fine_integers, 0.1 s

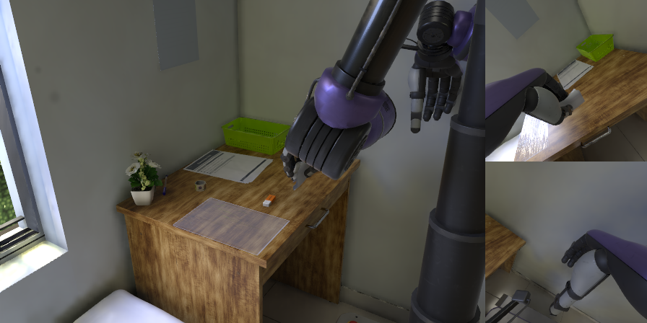R 204 -328 1017, 0 0 -100, 3 -100 0, 118, tips 16 -21 214, 37 123 219, 7 123 219, -22 124 213, -48 128 191. L 483 -117 841, 20 -4 -98, -98 4 -20, 0, tips 31 -80 212, 37 -106 220, 7 -103 220, -22 -102 213, -49 -106 191. Camera -24 1036 1445, 50 -76 -41, -84 -54 -2
20409,-32823,101695,31386,450,3,11822,1577,-2135,21413,3656,12286,21923,718,12329,21947,-2175,12423,21278,-4817,12809,19127,48346,-11718,84082,-20790,21800,-2464,0,3054,-8048,21198,3725,-10579,22038,736,-10291,21987,-2164,-10242,21276,-4858,-10619,19101

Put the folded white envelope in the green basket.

20448,-32875,101654,31391,451,-12,11824,1567,-2153,21460,3652,12359,21968,718,12345,21953,-2176,12425,21282,-4817,12799,19126,52171,-14349,85579,-20169,22300,-2760,0,3153,-8810,20907,3671,-10117,21962,737,-10209,21959,-2200,-10305,21327,-4851,-10606,19097
